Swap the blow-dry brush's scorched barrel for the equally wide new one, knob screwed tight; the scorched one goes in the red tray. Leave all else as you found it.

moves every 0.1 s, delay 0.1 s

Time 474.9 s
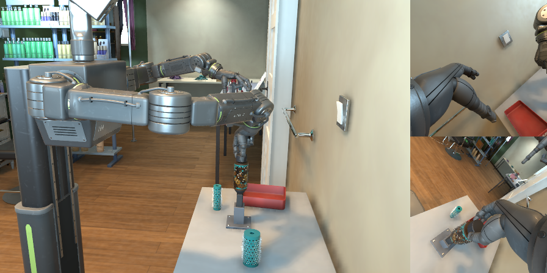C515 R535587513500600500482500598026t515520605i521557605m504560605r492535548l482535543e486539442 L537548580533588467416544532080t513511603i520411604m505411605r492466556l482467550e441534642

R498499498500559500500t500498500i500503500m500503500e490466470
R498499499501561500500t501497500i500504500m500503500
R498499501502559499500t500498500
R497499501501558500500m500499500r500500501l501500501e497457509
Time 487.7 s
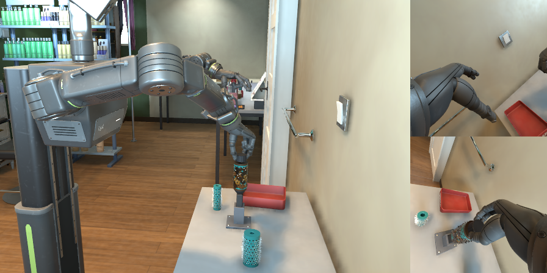C515 R535587513499600499582501557024t514522604i520557605m505560605r492534552l483533547e482517437 L536548580533588467416544532080t513511603i520411604m505411605r492466556l482467550e441535642

R499498499502448500500
R499498499502448500500t499519494m500489497r500500498l500500498
R498498499502448500500
R498498499501448500500e511525532
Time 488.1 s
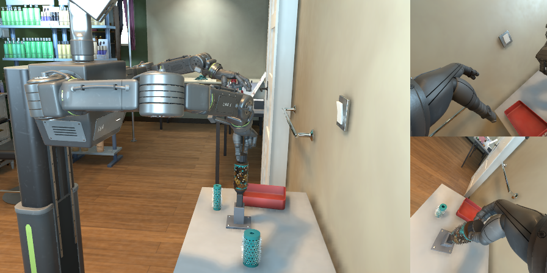C515 R535587513500600499530501595024t514522604i520557605m505560605r492534549l482533545e483531434 L537548580533588467416544532080t513511603i520411604m505411605r492466556l482467550e441535642

R498497499501457500500
R498494500501473500500i499492498m500488496r500501499l500501499
R498492500
R498489499
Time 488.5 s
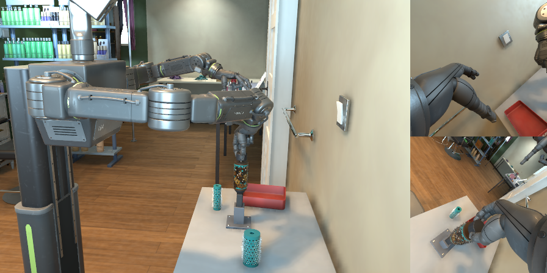C515 R535586513500600500482500598024t512522604i520557605m505560605r492534548l482533544e486537443 L537548580533588467416544532080t513511603i520411604m505411605r492466556l482467550e441534642

R499490499
R499492499r499501499l500501500
R499495499
hold
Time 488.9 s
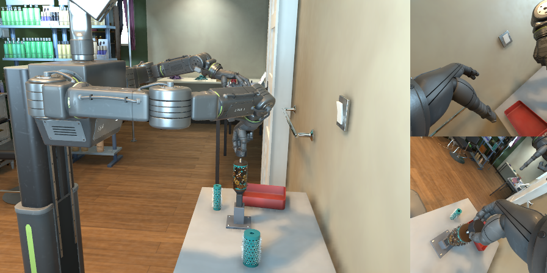C515 R535583513500600500477500597024t512522604i520557605m505560605r492535547l482534543e486536444 L536548580533588467416544532080t513511603i520411604m505411605r492466556l482467550e441534642

hold
hold
R499495490
R500489479501501499500e497493485
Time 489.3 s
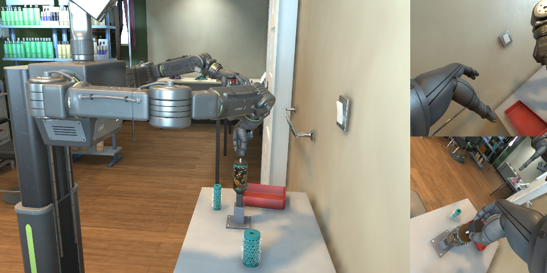C515 R535582513499600500477500597024t512522604i520557605m505560605r491536547l482535543e486536443 L537548580533588467416544532080t513511603i520411604m505411605r492466556l482467550e441534642

R501481463502504497500e491490469
R502474451504508495500e484486456
R502470443506513493500 Le502502500
R502467440508516491500
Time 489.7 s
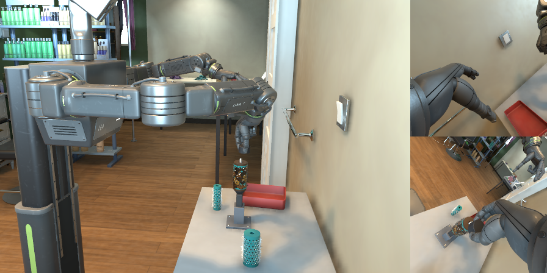C515 R536576501504600503482498598024t512522604i520557605m505560605r491536547l482535543e484533434 L537548580533588467416544532080t513511603i520411604m505411605r492466556l482467550e441534642

R502465440509518490500
R501466440510518490500
R502465441510519490500
R502466441510519490500
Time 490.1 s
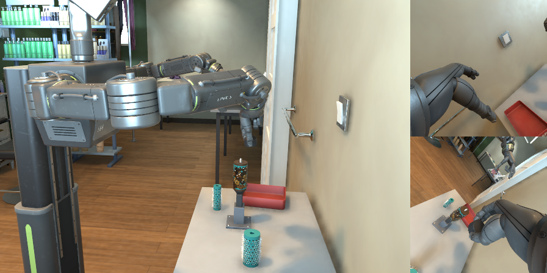C515 R537565481517598511502488599024t512522604i520557605m505560605r491536547l482535543e472529415 L536548580533588467416544532080t513511603i520411604m505411605r492466556l482467550e441535642

R502466441509519489500
R502467441509519489500e460497467
R502467442509518490500
R501469446508517491500
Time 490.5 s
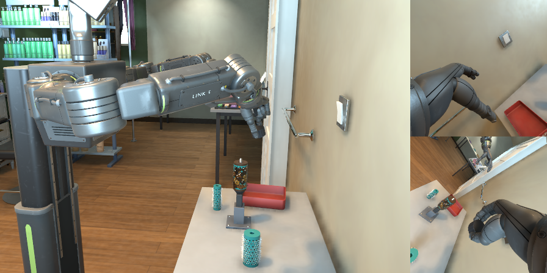C515 R539553462532593516522476595024t512522604i520557605m505560605r491536547l482535543e458529401 L536548580533588467416544532080t513511603i520411604m505411605r492466556l482467550e441535642

R501475456507514492500
R501482468505510494500
R500490482503506496500
hold
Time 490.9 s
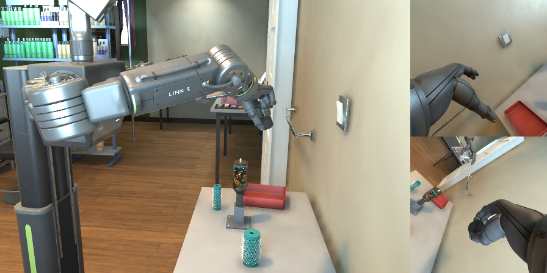C515 R540545448542589518533467589024t512522604i520557605m505560605r491536547l482535543e448529394 L536548580533588467416544532080t513511603i520411604m505411605r492466556l482467550e441535642

hold
R499499500
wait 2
L498503492499498502500t500495501i500508501m500506500
L498509482497496504500t500489501m500511500
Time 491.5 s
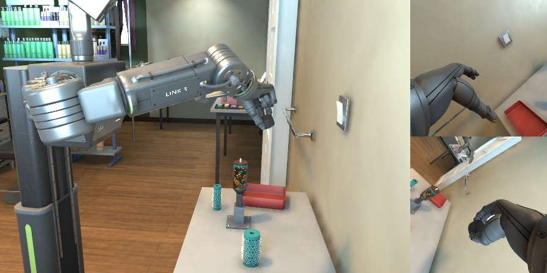C515 R540544446544588518534466587024t512522604i520557605m505560605r491536547l482535543e447529394 L536548580533588467416544532080t513511603i520411604m505411605r492466556l482467550e441535642

L498516468495494508500t500492501m500511500
Rt502518495m500487495r500501500 L498522458494492511500t500494500i500505500m500505500
L497526449493490513500t500495501m500502500
L497528445492489514500t500481501i500510501m500508500r500500498l500500498
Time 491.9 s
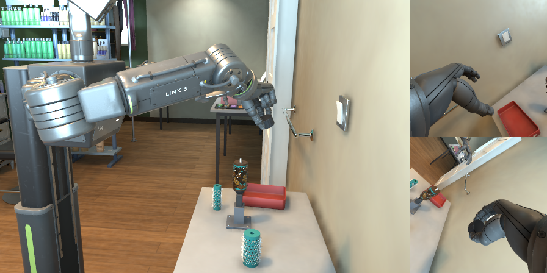C515 R540544446544588517534466587024t513522604i520557605m505560605r491536547l482535543e447529394 L536552571528589465411538525067t513501605i520420605m505421605r492466556l482467550e446534641

L497529444491488515500t500495500i500502500m500503500r500500499l500501500
L497529444491488515500t500488499i500506500m500507499r500500498l500500499
L496529444491488515500t500509499i500496499m500496500r500500501l500500501
L496529444491488514500e555504469
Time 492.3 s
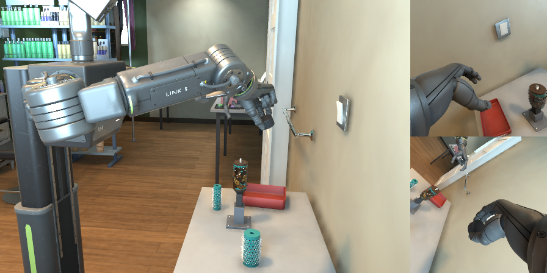C515 R540544446544588517534466587024t513521604i520557605m505559605r491536547l482535543e447529394 L535562552518590459403524510051t513490605i520426606m505426605r492466554l482467549e462534636

L496528446492489514500
L497526450492490513500
L497521461494492510500
L498514473496494507500
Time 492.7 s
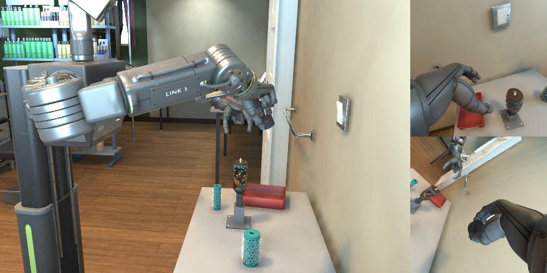C515 R540544446544588517534466587024t513521604i520557605m505559605r491536547l482535543e447529394 L534571536510588453400509497062t513498605i520423605m505423605r492466555l482467550e480536625

L498508485497496504500
L498503493
L498501497
hold
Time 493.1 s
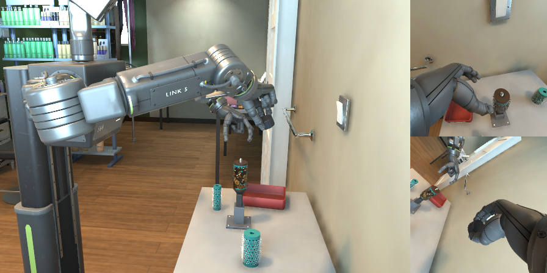C515 R540545446544588518534466587024t513521604i520557605m505559605r491536547l482535543e446529393 L534576526506586449401500490063t513498605i520423605m505422605r492466555l482467550e486538619

hold
Rt500519494i499493498
hold
hold
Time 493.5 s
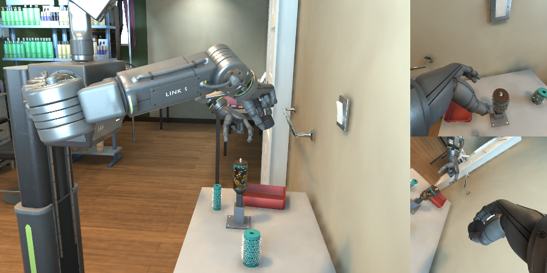C515 R540545446544588518534466587024t513521604i520557605m505559605r491536547l482535543e447529393 L533576526506586449401500490063t513498605i520423605m505422605r492466555l482467550e486538619

hold
hold
L499500502
hold
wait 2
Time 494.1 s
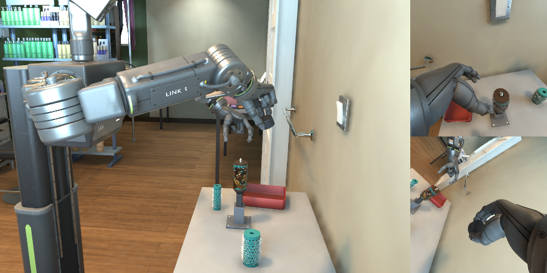C515 R540545446544588518534466587024t513521604i520556605m505559605r491536547l482535543e447529393 L533576526506586449401500490063t513498605i520423605m505422605r492466555l482467550e486538619

hold
L499506496
L500513492
L500521487
L501525484e513511484
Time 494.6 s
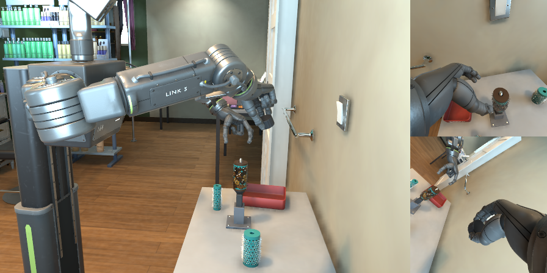C515 R540544446544588518534466587024t513521604i520556605m505559605r491536547l482535543e447529393 L533578525506586449401500490063t513498605i520423605m505422605r492466555l482467550e487539618

L501528482e514511482
L500528482e513513482
L500526484
L500522487
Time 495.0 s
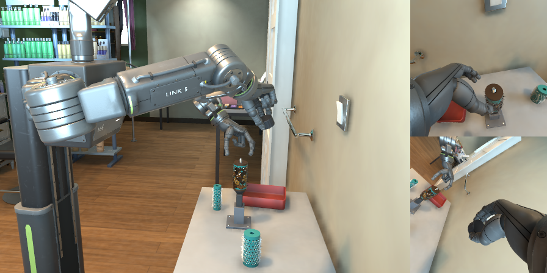C515 R540544446544588518534466587024t513521604i520556605m505559605r491536547l482535543e447529394 L534587519505586449401500490063t513498605i520423605m505422605r492466555l482467550e491543613

L500519489
L500516490
L500513492
L500510494t500498500i500504500m500503500
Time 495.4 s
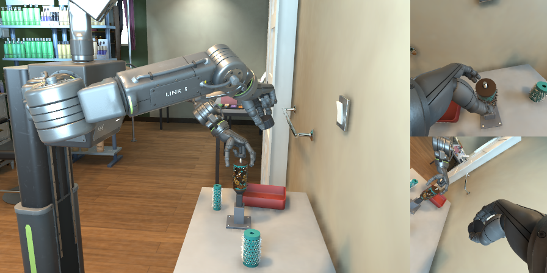C515 R540544446544588518534466587024t513521604i520556605m505559605r491536547l482535543e446529393 L534594515505586449401500490063t513498605i520423605m505422605r492466555l482467550e493548609

L499507496t500492500i500510500m500508500
L499505498t500488500i500513500m500512500
Lt500489500i500512500m500512500
Lt500499500i500501500m500501500
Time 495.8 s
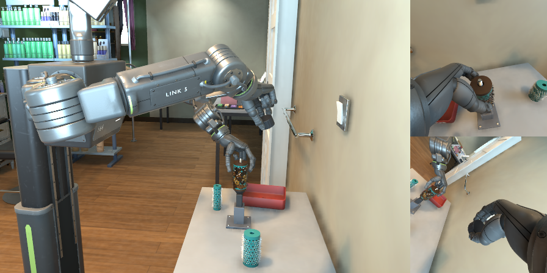C515 R540545446544588518534466587024t513521604i520556605m505559605r491536547l482535543e446529393 L535598513506586449401500490049t513492605i520431605m505430605r492466555l482467550e494550607

Lt500489499i499504500m500503499r500500499l500500499
Lt501477497i499510499m500508498r500500497l501500498
Lt502470493i499515497m500513496
Lt502471494i499516498l501500498
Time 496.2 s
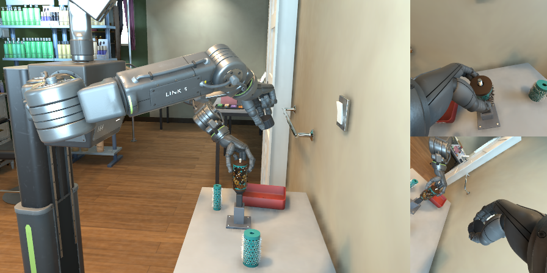C515 R540544446544588518534466587024t513521604i520556605m505559605r491536547l482535543e447529393 L535598513506586449401500490047t513491605i520431605m505431605r492466555l482467550e494550607

Lt502470493i498518497m499516496r500500498l501500498
Lr500500498
L499496500r500500498l500500498
L499489500t502469492r500500498l500500498
L499479500
